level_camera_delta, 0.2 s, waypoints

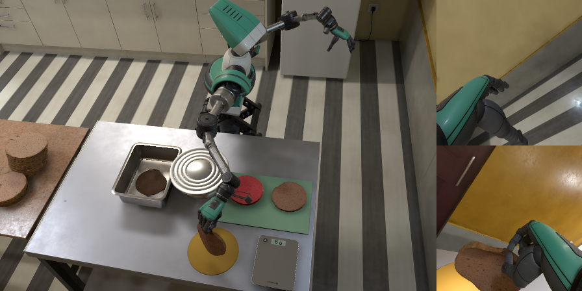R -171 1385 772, -31 87 -39, -52 -49 -69, 0, tips 18 37 106, 19 52 109, 7 45 63, -10 43 56, -22 42 51. L 526 1319 1780, 0 100 0, -98 0 21, 96, tips 15 12 123, 21 -106 124, 4 -106 125, -13 -107 122, -28 -104 102. Base. Camera 1566, -7 75 66, 100 9 0

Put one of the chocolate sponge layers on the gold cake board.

R480509479486499511500t501507497i502493495m500500500r500500500l500500500 L500500500 B500500500
